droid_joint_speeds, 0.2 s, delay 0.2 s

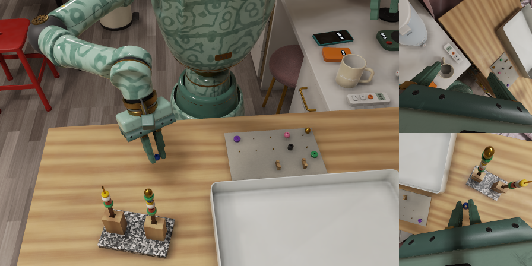R joints 93 58 -73 99 109 -100 -124, 581 -316 202, 33 8 -94, 24 -97 1, 15. L joints -24 71 72 140 140 -129 -75, 338 412 280, 43 -3 -90, 38 -90 22, 110. Torso joints 266. Base. Camera 1078 -372 874, -61 19 -77, 30 95 0

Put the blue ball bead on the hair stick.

[0.14, 0.00, 0.05, -0.55, 0.01, -0.19, 0.08, 1.00, 0.00, 0.00, 0.00, 0.00, 0.00, 0.00, 0.00, 0.00, 0.000, 0.000, 0.000, 0.00]
